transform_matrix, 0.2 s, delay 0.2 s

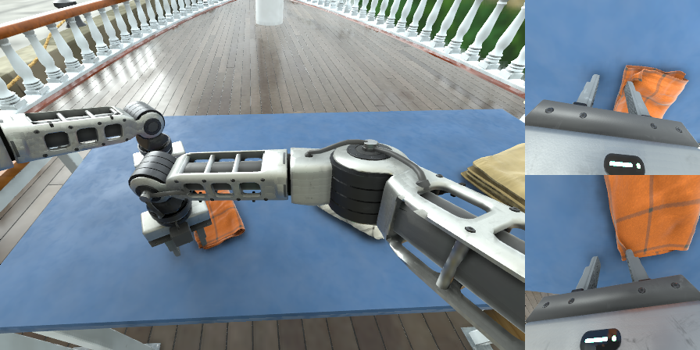R 351 168 824, 0 0 -100, 46 -89 0, 46. L 520 256 822, 6 0 -100, 46 -89 2, 46. Base. Head 2 45. Camera 121 3 1272, 71 3 -71, 4 -100 0
right matrix: 0.886 0.463 0.003 0.351 0.463 -0.886 0.001 0.168 0.004 0.000 -1.000 0.824; gripper: 0.046
left matrix: 0.886 0.461 0.055 0.520 0.462 -0.887 0.004 0.256 0.051 0.022 -0.998 0.822; gripper: 0.046
base: 0.000 0.000 0.000
head: 0.036 0.787

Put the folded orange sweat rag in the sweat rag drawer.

right matrix: 0.886 0.464 0.002 0.350 0.464 -0.886 0.002 0.170 0.002 0.000 -1.000 0.857
left matrix: 0.885 0.462 0.054 0.520 0.462 -0.887 0.005 0.257 0.050 0.021 -0.999 0.855
